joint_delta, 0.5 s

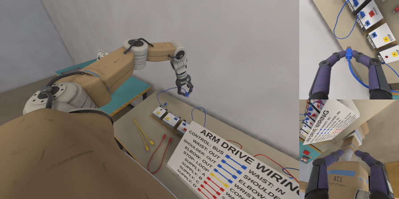R joints 144 47 -125 100 -84 58 -99, 315 -299 1280, -20 36 -91, -57 -80 -19, 28, tips 0 -23 146, 0 22 146. L joints 96 32 -103 55 -60 16 94, 586 295 1092, 31 -27 -91, -84 36 -40, 9, tips 0 12 145, 0 -13 146. Torso joints 652. Base. Head 50 44. Camera 70 63 1526, 46 56 -69, 77 -64 0

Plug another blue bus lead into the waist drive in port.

R497503501503503497503499t500500500 L464376364637549329326491t500470481i500546465 T502 B500500500 E499500
